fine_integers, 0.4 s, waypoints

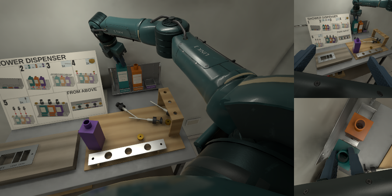R 647 -351 185, 8 -35 -93, -97 -23 0, 23. L 262 330 405, 62 -72 -32, -79 -59 -18, 110. Base. Head -40 44. Camera 92 -53 536, 55 -46 -69, -64 -77 0
64713,-35091,18489,22573,-17934,4200,2265,26162,33043,40512,19710,-11438,15433,11000,0,0,0,-6992,7663

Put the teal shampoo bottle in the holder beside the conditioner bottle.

64712,-35095,17633,22571,-17933,4204,6,26159,33045,40514,19709,-11438,15435,11000,-3,-3,0,-6990,7662
